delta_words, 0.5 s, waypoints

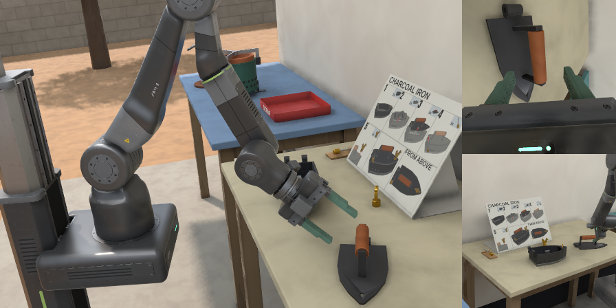R 174 568 995, 74 65 -19, 63 -76 -15, 74. Camera 1469, -4 36 93, 99 10 0

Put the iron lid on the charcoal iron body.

R right 51 down 45 near 13 tipaway 0 close 20
